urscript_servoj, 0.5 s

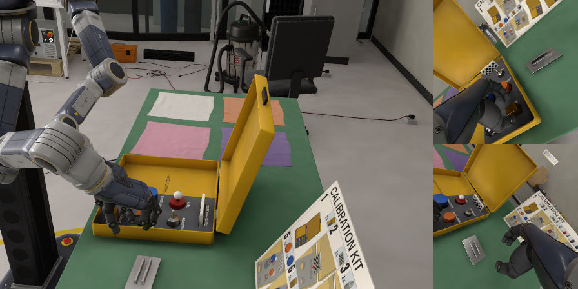R joints 78 47 -39 78 63 -95 -54, 428 -499 202, 0 0 -100, 89 46 0, 42, tips 15 18 124, 24 75 125, 6 75 125, -10 40 66, -22 39 60. L joints -58 54 -54 42 3 -87 97, 318 -291 70, 1 1 -100, -100 -5 -1, 34, tips 15 -22 125, 24 -71 125, 6 -71 125, -10 -40 66, -21 -39 60. Torso joints 664. Base. Camera 630 -1131 771, -5 86 -50, 99 9 6
servoj([1.3636, 0.8251, -0.6839, 1.3694, 1.1007, -1.6586, -0.9426]) # right
rq_move(144) # right
set_thumb([0.015, 0.018, 0.124]) # right
set_index([0.024, 0.075, 0.125]) # right
set_middle([0.006, 0.075, 0.125]) # right
set_ring([-0.010, 0.040, 0.066]) # right
set_little([-0.022, 0.039, 0.060]) # right
servoj([-1.0141, 0.9417, -0.9432, 0.7319, 0.0591, -1.5225, 1.6963]) # left
rq_move(165) # left
set_thumb([0.015, -0.022, 0.125]) # left
set_index([0.024, -0.071, 0.125]) # left
set_middle([0.006, -0.071, 0.125]) # left
set_ring([-0.010, -0.040, 0.066]) # left
set_little([-0.021, -0.039, 0.060]) # left
set_torso([0.664])
set_base([0.000, 0.000, 0.0000])

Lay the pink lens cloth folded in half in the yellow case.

servoj([1.3619, 0.7992, -0.6942, 1.4112, 1.0941, -1.6582, -0.9328]) # right
rq_move(142) # right
set_index([0.024, 0.076, 0.125]) # right
set_ring([-0.011, 0.040, 0.066]) # right
set_little([-0.021, 0.039, 0.060]) # right
servoj([-0.6288, 0.8046, -1.0569, 1.2628, 0.0286, -1.6176, 1.4109]) # left
rq_move(147) # left
set_thumb([0.015, -0.019, 0.124]) # left
set_index([0.024, -0.075, 0.125]) # left
set_middle([0.006, -0.075, 0.125]) # left
set_little([-0.021, -0.039, 0.059]) # left
set_base([0.000, 0.000, -0.0003])
